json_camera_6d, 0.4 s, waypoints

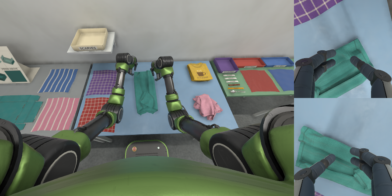R 68 -176 850, -1 40 91, 58 75 -33, 31, tips 0 -25 145, 12 23 147, -12 23 146. L -117 -229 886, -3 33 94, 52 -80 30, 30, tips 0 24 146, 12 -23 147, -12 -23 147. Base. Camera 1531, 0 -47 -88
{"right": {"position": [0.068, -0.176, 0.850], "rotation": [0.817, -0.526, 0.237, 0.577, 0.749, -0.326], "gripper": 0.031, "thumb": [0.000, -0.025, 0.145], "index": [0.012, 0.023, 0.147], "middle": [-0.012, 0.023, 0.146]}, "left": {"position": [-0.117, -0.229, 0.886], "rotation": [-0.854, -0.499, 0.147, 0.519, -0.802, 0.297], "gripper": 0.030, "thumb": [0.000, 0.024, 0.146], "index": [0.012, -0.023, 0.147], "middle": [-0.012, -0.023, 0.147]}, "base": [0.000, 0.000, 0.000]}

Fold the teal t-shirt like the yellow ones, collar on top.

{"right": {"position": [0.070, -0.231, 0.895], "rotation": [0.845, -0.505, 0.176, 0.535, 0.796, -0.282], "gripper": 0.031, "thumb": [0.000, -0.025, 0.146], "index": [0.012, 0.023, 0.147], "middle": [-0.012, 0.023, 0.146]}, "left": {"position": [-0.124, -0.234, 0.898], "rotation": [-0.883, -0.447, 0.142, 0.469, -0.830, 0.302], "gripper": 0.030, "thumb": [0.000, 0.024, 0.146], "index": [0.012, -0.022, 0.147], "middle": [-0.012, -0.022, 0.146]}, "base": [0.000, 0.000, 0.000]}
